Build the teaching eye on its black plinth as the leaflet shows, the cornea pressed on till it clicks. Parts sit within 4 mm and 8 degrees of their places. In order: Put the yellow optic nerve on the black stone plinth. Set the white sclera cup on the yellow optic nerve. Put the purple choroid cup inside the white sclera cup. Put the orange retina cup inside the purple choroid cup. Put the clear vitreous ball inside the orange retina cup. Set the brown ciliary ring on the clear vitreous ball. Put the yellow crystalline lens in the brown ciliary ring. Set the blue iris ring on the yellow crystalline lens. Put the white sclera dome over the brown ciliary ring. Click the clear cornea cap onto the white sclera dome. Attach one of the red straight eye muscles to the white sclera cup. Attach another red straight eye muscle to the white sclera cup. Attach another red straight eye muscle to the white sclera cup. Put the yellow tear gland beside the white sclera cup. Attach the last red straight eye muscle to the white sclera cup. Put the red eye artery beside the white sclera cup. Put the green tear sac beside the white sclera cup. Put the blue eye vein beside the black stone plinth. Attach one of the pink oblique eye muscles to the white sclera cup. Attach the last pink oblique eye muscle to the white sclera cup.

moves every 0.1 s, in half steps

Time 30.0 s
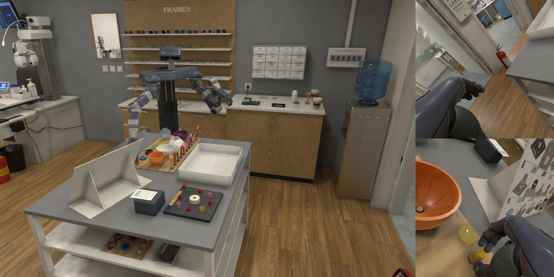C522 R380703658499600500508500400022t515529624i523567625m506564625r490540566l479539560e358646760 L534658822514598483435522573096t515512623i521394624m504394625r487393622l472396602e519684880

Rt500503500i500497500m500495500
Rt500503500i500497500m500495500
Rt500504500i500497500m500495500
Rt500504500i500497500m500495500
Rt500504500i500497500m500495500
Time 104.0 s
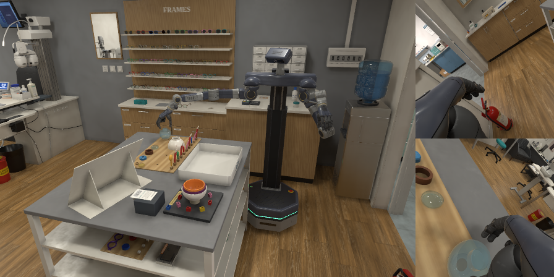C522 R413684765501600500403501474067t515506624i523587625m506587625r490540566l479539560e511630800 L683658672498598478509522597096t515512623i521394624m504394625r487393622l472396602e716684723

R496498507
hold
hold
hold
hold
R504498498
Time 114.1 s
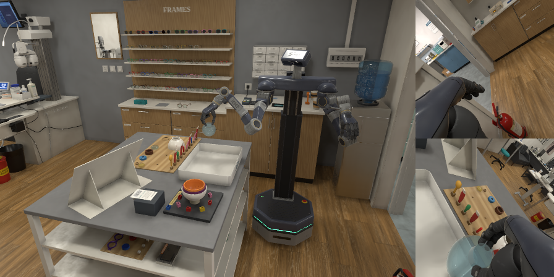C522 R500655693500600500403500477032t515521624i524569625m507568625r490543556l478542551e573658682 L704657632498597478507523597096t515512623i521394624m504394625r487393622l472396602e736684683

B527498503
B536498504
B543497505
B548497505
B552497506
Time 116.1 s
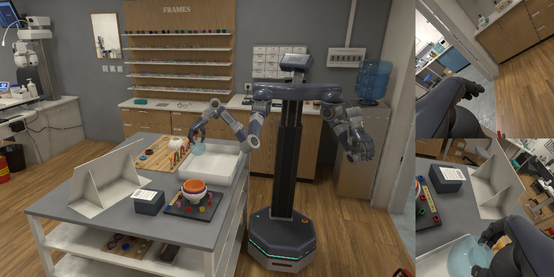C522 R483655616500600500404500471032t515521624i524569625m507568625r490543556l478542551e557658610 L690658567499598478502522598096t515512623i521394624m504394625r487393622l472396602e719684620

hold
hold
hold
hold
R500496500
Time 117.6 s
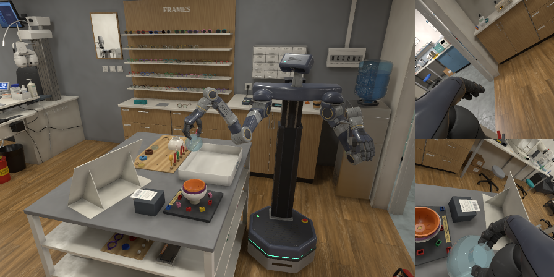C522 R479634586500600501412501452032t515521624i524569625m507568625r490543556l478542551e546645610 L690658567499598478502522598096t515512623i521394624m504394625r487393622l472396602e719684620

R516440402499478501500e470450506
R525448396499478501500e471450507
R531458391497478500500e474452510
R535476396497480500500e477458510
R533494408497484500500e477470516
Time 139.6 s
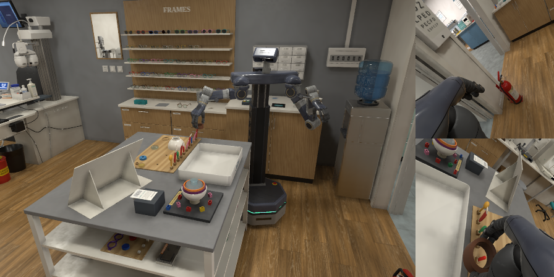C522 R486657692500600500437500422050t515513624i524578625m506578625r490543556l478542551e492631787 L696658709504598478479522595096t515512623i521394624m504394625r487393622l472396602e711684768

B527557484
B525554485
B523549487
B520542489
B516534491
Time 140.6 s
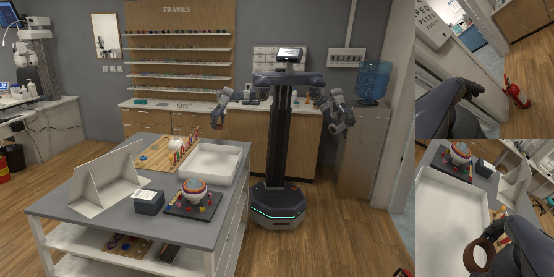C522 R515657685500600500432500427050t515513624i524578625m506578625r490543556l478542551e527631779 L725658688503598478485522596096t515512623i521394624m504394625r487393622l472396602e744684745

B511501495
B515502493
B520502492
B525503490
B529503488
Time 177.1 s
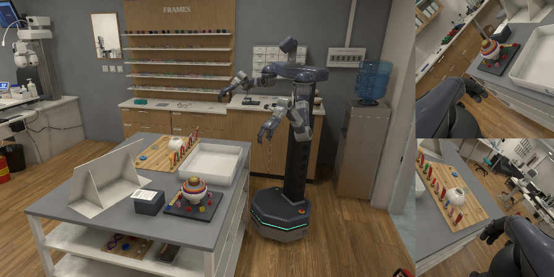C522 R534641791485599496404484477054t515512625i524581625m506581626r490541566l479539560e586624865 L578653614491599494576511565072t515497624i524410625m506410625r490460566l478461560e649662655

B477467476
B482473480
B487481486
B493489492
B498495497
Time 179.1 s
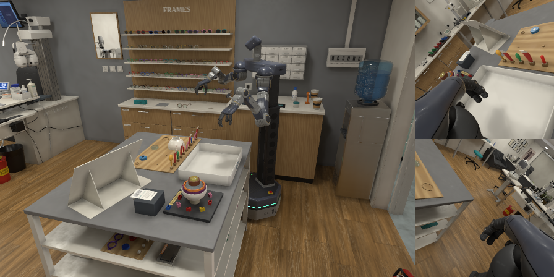C522 R483641862485599496404485477054t515512625i524581625m506581626r490541566l479539560e539624938 L526653685491599494576511564072t515497624i524410625m506410625r490460566l478461560e599662727

B515470503
B510479502
B505488501
B503496500
B507499496
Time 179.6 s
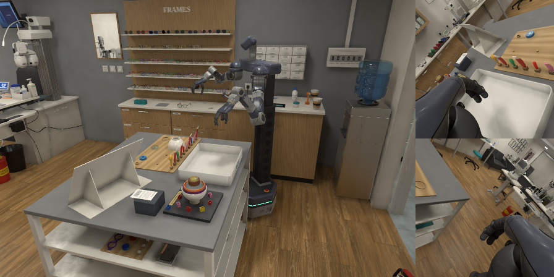C522 R477641867485599496404484477054t515512625i524581625m506581626r490541566l479539560e530624945 L521653690491599494575511565072t515497624i524410625m506410625r490460566l478461560e592662735

B516498491
B525495486
B533493482
B540492478
B546491474
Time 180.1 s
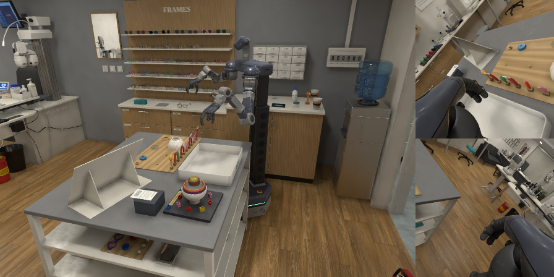C522 R461641873485599498403485483054t515512625i524581625m506581626r490541566l479539560e522624947 L494653693490599494580511559072t515497624i524410625m506410625r490460566l478461560e571662733

B550490472
B553489470
B555489469
B556488468
B555488469
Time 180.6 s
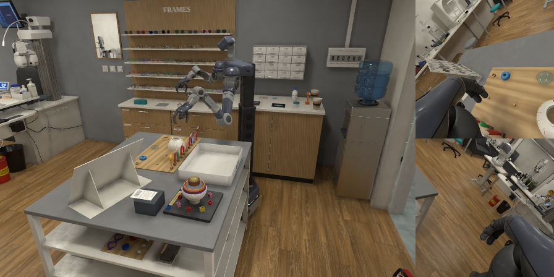C522 R436641885485599500401485495054t515512625i524581625m506581626r490541566l479539560e505624952 L447653703490599496586511550072t515497624i524410625m506410625r490460566l478461560e529662734

B553489470
B549491472
B544491475
B537492479
B530494483
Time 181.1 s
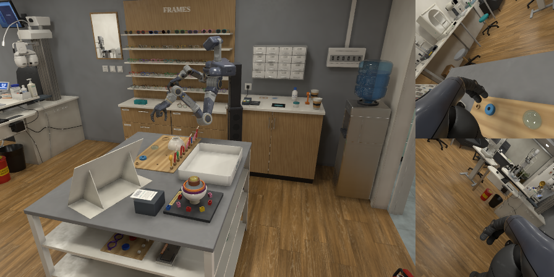C522 R418641897485599501401485504054t515512625i524581625m506581626r490541566l479539560e491624958 L413653715490599497590511542072t515497624i524410625m506410625r490460566l478461560e493662739

B523496487
B515498492
hold
hold
hold
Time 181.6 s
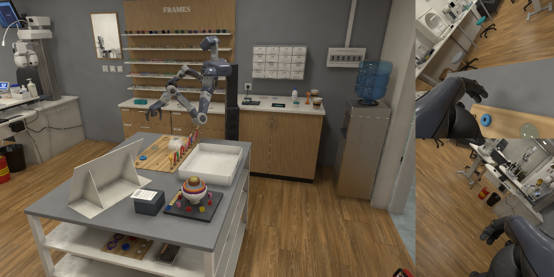C522 R413641901484599501401484506054t515512625i524581625m506581626r490541566l479539560e488624960 L403653719489599497591511540072t515497624i524410625m506410625r490460566l478461560e484662741

hold
hold
hold
hold
hold
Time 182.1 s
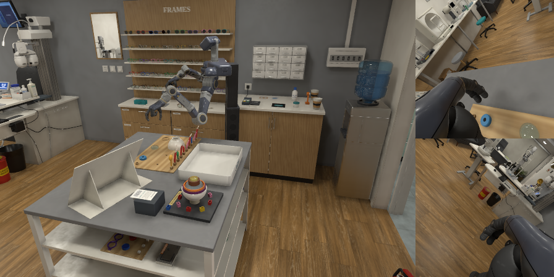C522 R413641901485599501401485506054t515512625i524581625m506581626r490541566l479539560e487624960 L403653719489599497591511540072t515497624i524410625m506410625r490460566l478461560e484662741

hold
hold
E502500
E515501
E539501
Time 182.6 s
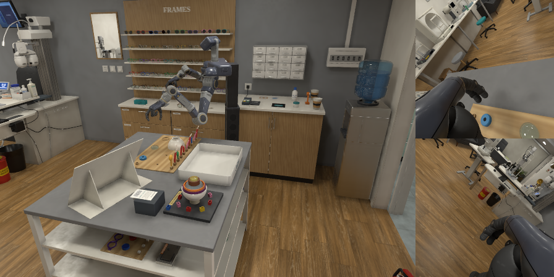C522 R413641901485599501401485506054t515512625i524581625m506581626r490541566l479539560e487624960 L403653719489599497591511540072t515497624i524410625m506410625r490460566l478461560e484662741

E571502
E602504
E628505
E645505
E654505
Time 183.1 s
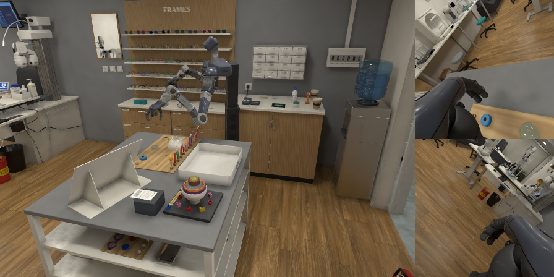C522 R413641901485599501401485506054t515512625i524581625m506581626r490541566l479539560e487624960 L403653719489599497591511540072t515497624i524410625m506410625r490460566l478461560e484662741

E653505
E642505
E621504
E593503
E559502
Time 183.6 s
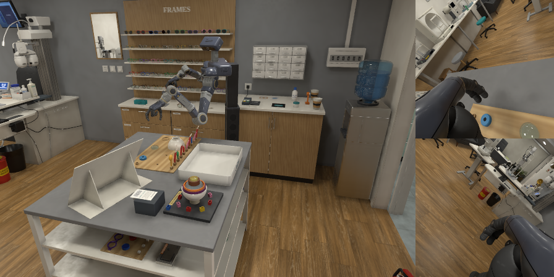C522 R413641901485599501401485506054t515512625i524581625m506581626r490541566l479539560e487624960 L403653719489599497591511540072t515497624i524410625m506410625r490460566l478461560e484662741

hold
hold
hold
hold
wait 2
L494516487500498500500
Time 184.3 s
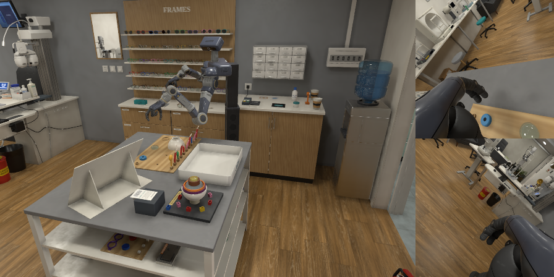C522 R413641901485599501401485506054t515512625i524581625m506581626r490541566l479539560e487624960 L403653719489599497591511540072t515497624i524410625m506410625r490460566l478461560e484662741

L486536470500496497500
L479556455502494496500
L473566445502492496500
L472574440500492497500
L471574439500492497500
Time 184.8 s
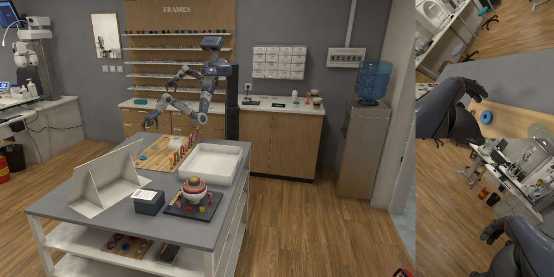C522 R413641901485599501401485506054t515512625i524581625m506581626r490541566l479539560e487624960 L397669706493600498589507545072t515496624i524410625m506410625r490460566l478461560e484663742

L471574439500492497500
L469574440500492497500
L471576439500490497500
L471574439500490497500
L471570441500492497500
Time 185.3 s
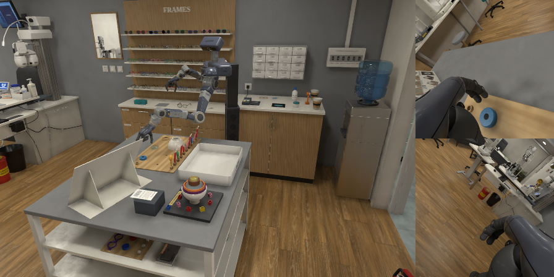C522 R413641901485599501401484506054t515512625i524581625m506581626r490541566l479539560e487624960 L389688691497600499586503551072t515496624i524410625m506410625r490460566l478461560e478658739

L472564446500492497500
L479552458
L486536470500496500500
L493516485
L499500496498498501500
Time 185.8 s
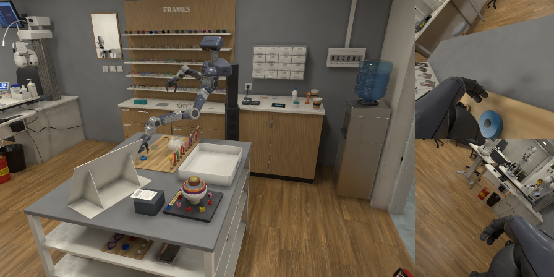C522 R413641901485599501401485506054t515512625i524581625m506581626r490541566l479539560e488624960 L383703679500600501583499556071t515496624i524410625m506410625r490460566l478461560e470651736

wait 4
L501498502
hold
L501498502
hold
hold
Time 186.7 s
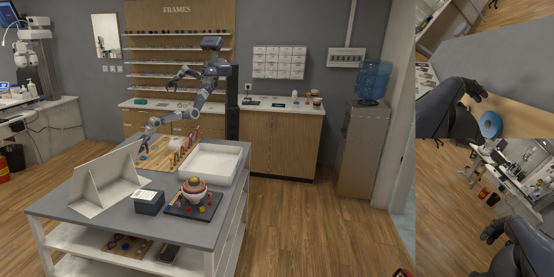C522 R413641901485599501401485506054t515512625i524581625m506581626r490541566l479539560e488624960 L383702679500600500583500556071t515496624i524410625m506410625r490460566l478461560e470651737

L512506493t500495500i500504500m500504500
L521514485t500494500i500505500m500505500
L520524489t500494500i500505500m500505500
L507526497t500495500i500505500m500505500
L501518502t500495500i500505500m500505500
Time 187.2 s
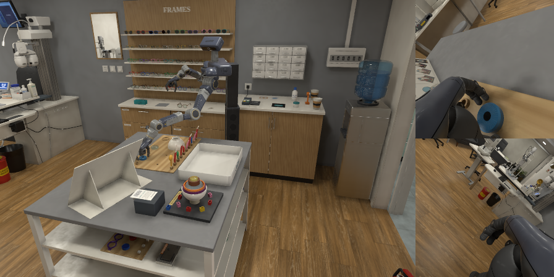C522 R413641901485599501401484506054t515512625i524581625m506581626r490541566l479539560e488624960 L386708677500600500583500556058t515489624i524417625m506417625r490460566l478461560e471652737

L501504502t500496500i500505500m500505500
Lt500496500i500505500m500505500
Lt500496500i500505500m500505500
Lt500496500i500505500m500505500
Lt500496500i500505500m500505500
Lt500501500i500505500m501500500
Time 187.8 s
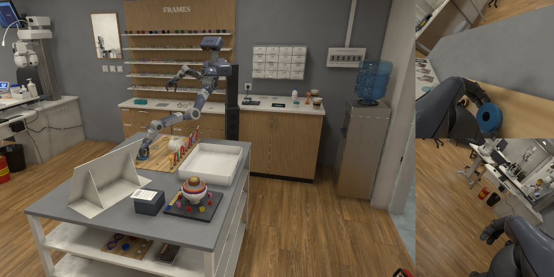C522 R413641901485599501401484506054t515512625i524581625m506581626r490541566l479539560e488624960 L386708677500600500583500556046t515485624i524424626m506424626r490460566l478461560e471652737

Lt500497500i500501500m500501500
Lt500490499i499503499m500504499r500500498l501500498
Lt501484498i499505499m500507498r500500497
Li499506499l501500497
Lt501485498i499508499m500508498r500500497l501500497
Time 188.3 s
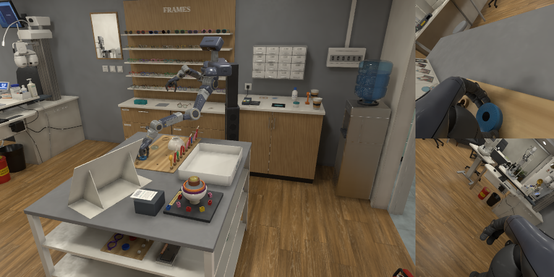C522 R413641901485599501401485506054t515512625i524581625m506581626r490541566l479539560e487624960 L386708677500600500583500556043t515483624i524425625m506424625r490460563l479461557e471652737

L503494500r500500497
L504478499r500500497l500500498
L510462497500498500500r500500497l500500498e512498490
L531452490500496500500
L552450481500496500500r500499497l500499498
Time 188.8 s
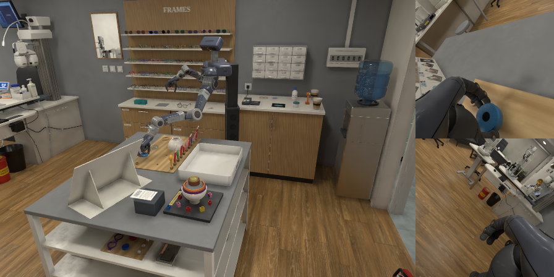C522 R413641901485599501401485506054t515512625i524581625m506581626r490541566l479539560e488624960 L390700675500600500582500558043t515483624i524426625m506425625r491460559l479461554e474653735

L568448473500494500500
L579446467500492500500
L583446466502492499500r499499499l500499499
L586448466502492499500
L586448466500492500500
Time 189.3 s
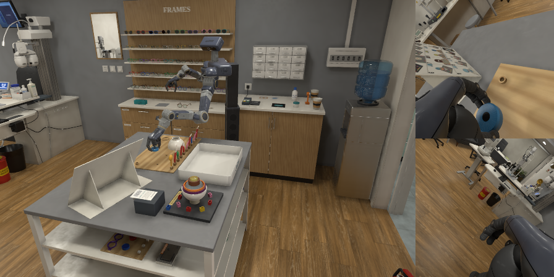C522 R413641901485599501401485506054t515512625i524581625m506581626r490541566l479539560e487624960 L412686666500600500577500564043t515483624i524426625m506425625r490459557l478459552e486656733

L586450463500492500500r500499499l500499499
L586450463502492499500
L586452463502490499500e536490481
L583454466500492500500
L579456470500492500500
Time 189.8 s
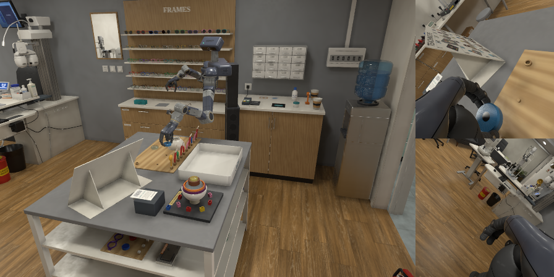C522 R413641901485599501401485506054t515512625i524581625m506581626r490541566l479539560e487624960 L435673656500600500572500570043t515483624i524426625m506425625r490458556l478458551e496655729

L564464474
L545474482500496500500
L524488491
hold
hold
hold
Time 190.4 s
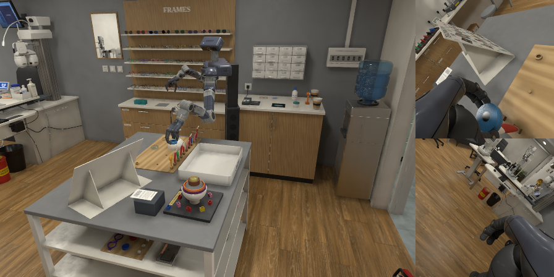C522 R413641901485599501401485506054t515512625i524581625m506581626r490541566l479539560e487624960 L443669653500600500570500572043t515483624i524426625m506425625r490458556l478458551e499654727

L503498503 B499500499
B494501497
B487502495
L506496501500500500500 B480503492
B473504488
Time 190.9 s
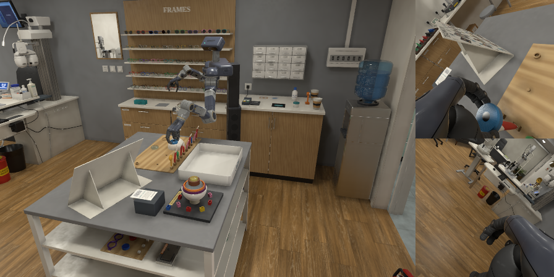C522 R417641901485599501401485507054t515512625i524581625m506581626r490541566l479539560e494624960 L444669654500600500571500571043t515483624i524426625m506425625r490458556l478458551e502654727

B466505485
B461505483
B456506481
B450507478
B445509476
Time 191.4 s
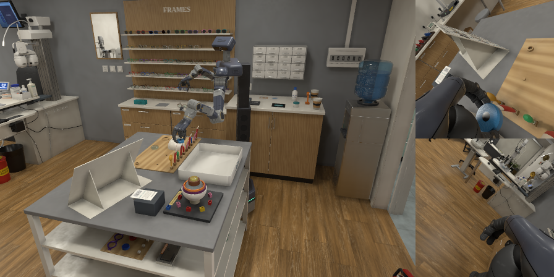C522 R446641906485599503402485515054t515512625i524581625m506581626r490541566l479539560e526624959 L455669657500600500576500565043t515483624i524426625m506425625r490458556l478458551e517654726

B441509475
B438510473
L503500500 B435510471
B433511470
B431511470
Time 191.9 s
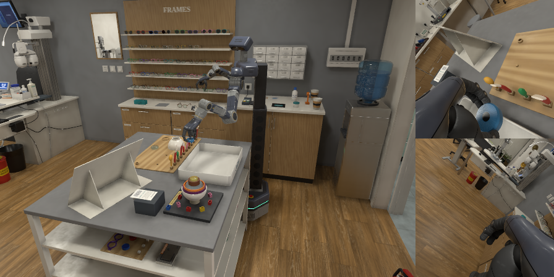C522 R489641909485599504404485525054t515512625i524581625m506581626r490541566l479539560e573624953 L471669660500600500582500557043t515483624i524426625m506425625r490458556l478458551e540654722

B430511470
B429511469
B429511469
B430511470
B432511471
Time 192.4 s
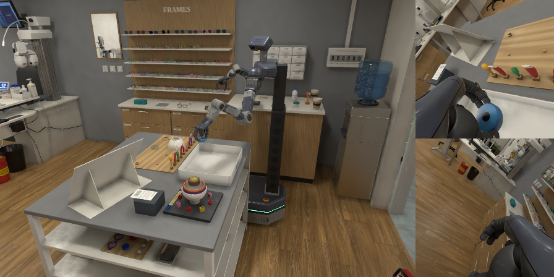C522 R536641906486599506408484536054t515512625i524581625m506581626r490541566l479539560e625624940 L490669661500600500588500547043t515483624i524426625m506425625r490458556l478458551e566654715

B434511471
B437510472
B441509474
B445508476
B450508478
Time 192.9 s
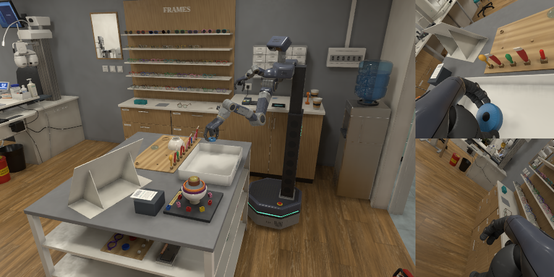C522 R577641899486599507412484545054t515512625i524581625m506581626r490541566l479539560e669624924 L506669660500600500593500538043t515483624i524426625m506425625r490458556l478458551e587653706

B455507480
B460506483
B466505485
B472504488
B479503491
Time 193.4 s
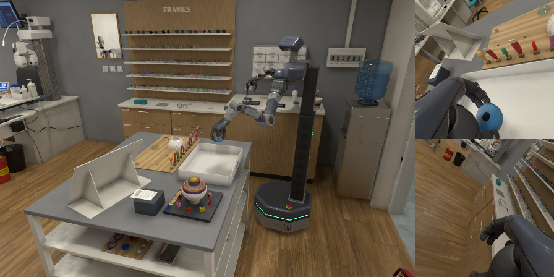C522 R602641893487599508415484551054t515512625i524581625m506581626r490541566l479539560e695624912 L516669659500600500595500532043t515483624i524426625m506425625r490458556l478458551e599654700

B486502494
B493501497
B497502498
B498507497
B497515494
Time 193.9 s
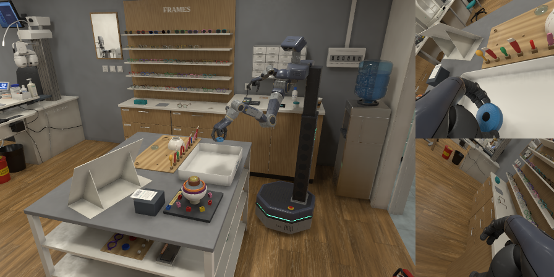C522 R607641892487599508416485552054t515512625i524581625m506581626r490541566l479539560e700624908 L516668659500600500595500530043t515483624i524426625m506425625r490458556l478458551e601654698

B494524492
B492533489
B491540486
B490546484
B488551482
